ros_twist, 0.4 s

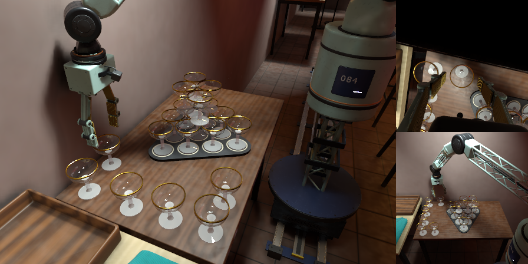R 721 -734 148, -1 -6 -100, -100 -8 1, 106. Base. Camera 1268 -163 647, -75 -33 -57, -40 92 0

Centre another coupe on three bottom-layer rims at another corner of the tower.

twist: {linear: {x: 0.001, y: -0.002, z: -0.003}, angular: {x: 0.00, y: 0.00, z: 0.00}}
gripper: {position: 0.106}
cmd_vel: {linear: {x: 0.000, y: 0.000}, angular: {z: 0.000}}
